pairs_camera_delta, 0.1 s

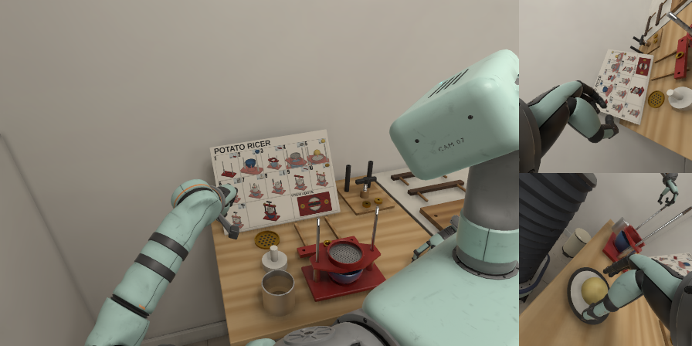R 480 250 927, -7 87 49, -99 0 -14, 73, tips 13 -5 104, 17 79 107, 4 82 105. L -79 91 800, -7 57 82, -38 74 -55, 8, tips 15 -25 90, 15 -54 92, 5 -37 62. Base. Camera 745, -7 -86 -50

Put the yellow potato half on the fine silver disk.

R: position x=+0 y=+9 z=+4 rotation rx=+0.0 ry=+0.1 rz=-0.1 grip=-8 thumb thumb_x=+0 thumb_y=+5 thumb_z=+0 index index_x=+0 index_y=+4 index_z=-2 middle middle_x=+0 middle_y=-6 middle_z=+0 | L: position x=+0 y=+0 z=+0 grip=-1 thumb thumb_x=+0 thumb_y=+0 thumb_z=+0 index index_x=+0 index_y=+0 index_z=+0 middle middle_x=+0 middle_y=+0 middle_z=+0 | base forward=+0 left=+0 turn_left=+0.0
